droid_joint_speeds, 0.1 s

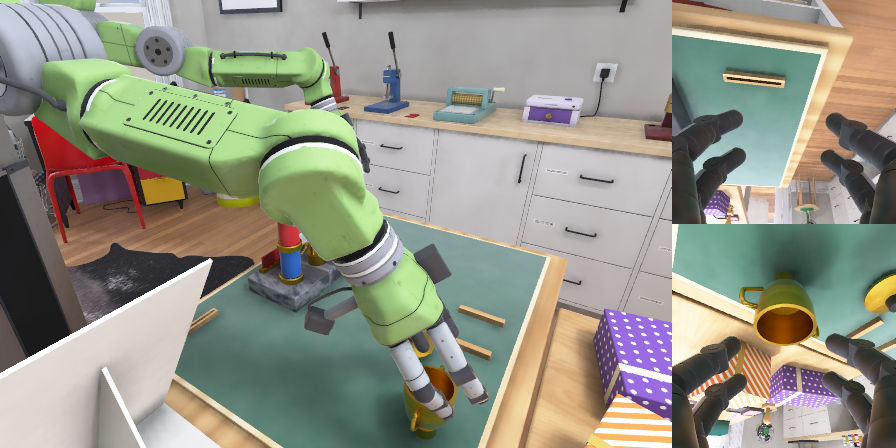R joints 25 42 16 24 34 -64 -106, 737 -433 110, 53 2 -85, -3 100 0, 69, tips 18 -43 147, 18 42 146, -18 42 147, -18 -42 147. L joints 1 6 62 21 35 -78 -100, 669 150 113, 38 -20 -90, 48 88 0, 68, tips 18 42 146, 18 -42 146, -18 -42 147, -18 42 146. Torso joints 833. Base. Camera 621 -734 424, 1 90 -45, 100 -2 -1

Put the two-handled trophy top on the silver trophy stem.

[-0.01, 0.02, -0.07, -0.01, -0.01, 0.07, -0.03, 0.45, 0.000, 0.000, 0.000, 0.000, 0.000, 0.000, 0.000, 0.000, 0.000, 0.000, 0.000, 0.000, 0.00, 0.00, 0.00, 0.00, 0.00, 0.00, 0.00, 0.46, 0.000, 0.000, 0.000, 0.000, 0.000, 0.000, 0.000, 0.000, 0.000, 0.000, 0.000, 0.000, 0.000, 0.000, 0.000, 0.00]
